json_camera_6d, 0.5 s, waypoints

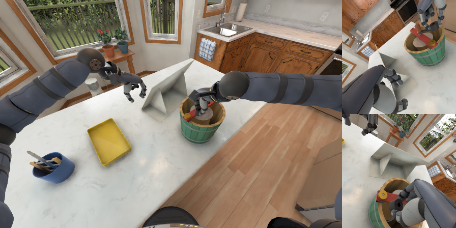R 121 -16 540, 0 67 75, -29 -71 64, 11, tips 16 30 124, 16 66 125, 6 45 62, -11 42 56, -22 42 51. L -153 -75 566, 0 67 74, -74 50 -45, 34, tips 15 -23 124, 23 -71 126, 6 -71 126, -10 -40 67, -22 -39 60. Base. Head -2 48. Camera 663, 0 -67 -74
{"right": {"position": [0.121, -0.016, 0.540], "rotation": [-0.958, 0.215, -0.188, -0.285, -0.714, 0.640], "gripper": 0.011, "thumb": [0.016, 0.030, 0.124], "index": [0.016, 0.066, 0.125], "middle": [0.006, 0.045, 0.062], "ring": [-0.011, 0.042, 0.056], "little": [-0.022, 0.042, 0.051]}, "left": {"position": [-0.153, -0.075, 0.566], "rotation": [0.669, 0.553, -0.496, -0.743, 0.497, -0.449], "gripper": 0.034, "thumb": [0.015, -0.023, 0.124], "index": [0.023, -0.071, 0.126], "middle": [0.006, -0.071, 0.126], "ring": [-0.010, -0.040, 0.067], "little": [-0.022, -0.039, 0.060]}, "base": [0.000, 0.000, 0.000], "head": [-0.037, 0.837]}

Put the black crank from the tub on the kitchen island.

{"right": {"position": [0.091, 0.046, 0.520], "rotation": [-0.948, -0.237, 0.210, 0.317, -0.703, 0.637], "gripper": 0.000, "thumb": [0.017, 0.049, 0.118], "index": [0.018, 0.046, 0.119], "middle": [0.006, 0.045, 0.062], "ring": [-0.011, 0.043, 0.056], "little": [-0.022, 0.041, 0.051]}, "left": {"position": [-0.153, -0.075, 0.566], "rotation": [0.669, 0.553, -0.496, -0.743, 0.497, -0.449], "gripper": 0.034, "thumb": [0.015, -0.022, 0.124], "index": [0.023, -0.072, 0.126], "middle": [0.006, -0.072, 0.125], "ring": [-0.010, -0.040, 0.067], "little": [-0.021, -0.039, 0.059]}, "base": [0.000, 0.000, 0.000], "head": [-0.037, 0.837]}
